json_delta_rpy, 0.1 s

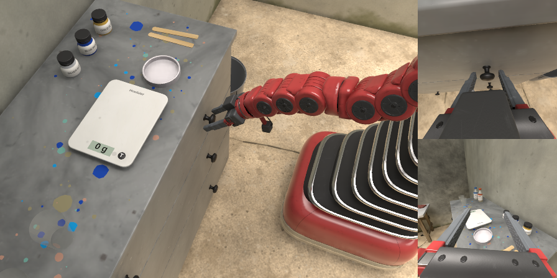R 625 66 425, 47 88 -7, 87 -48 -9, 80. L 526 210 76, 67 0 -74, 0 -100 0, 52. Camera 274 779 983, 22 -47 -85, -93 -37 -3

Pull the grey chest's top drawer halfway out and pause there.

{"left": {"position": {"x": 0.7, "y": -0.3, "z": -0.9}}}
